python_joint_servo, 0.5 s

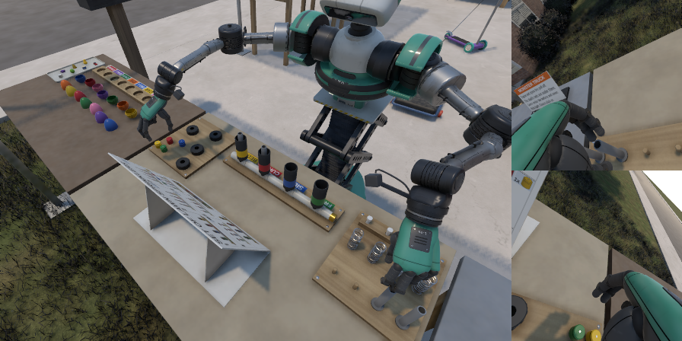R joints 103 55 -91 69 -109 57 -149, 691 -412 106, 0 -2 -100, 97 -22 0, 68, tips 15 6 124, 24 88 126, 6 89 125, -10 40 66, -21 39 60. L joints 92 61 -69 79 60 -72 41, 653 427 145, 0 -1 -100, -92 -39 1, 34, tips 15 -22 125, 24 -71 126, 7 -72 125, -10 -40 66, -22 -39 60. Torso joints 180. Base. Camera 991 375 699, -48 -48 -73, -67 74 -3
right.servo_j([1.794, 0.969, -1.589, 1.196, -1.894, 1.000, -2.596])
right.gripper.move(0.068)
right.move_thumb(0.015, 0.006, 0.124)
right.move_index(0.024, 0.088, 0.126)
right.move_middle(0.006, 0.089, 0.125)
right.move_ring(-0.010, 0.040, 0.066)
right.move_little(-0.021, 0.039, 0.060)
left.servo_j([1.607, 1.067, -1.206, 1.379, 1.044, -1.264, 0.711])
left.gripper.move(0.034)
left.move_thumb(0.015, -0.022, 0.125)
left.move_index(0.024, -0.071, 0.126)
left.move_middle(0.007, -0.072, 0.125)
left.move_ring(-0.010, -0.040, 0.066)
left.move_little(-0.022, -0.039, 0.060)
torso.move(0.180)
base.move(0.000, 0.000, 0.000)

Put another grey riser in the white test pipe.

right.move_index(0.024, 0.089, 0.126)
right.move_ring(-0.010, 0.041, 0.066)
right.move_little(-0.021, 0.039, 0.059)
left.servo_j([1.605, 1.022, -1.204, 1.251, 1.013, -1.238, 0.687])
left.move_ring(-0.010, -0.041, 0.066)
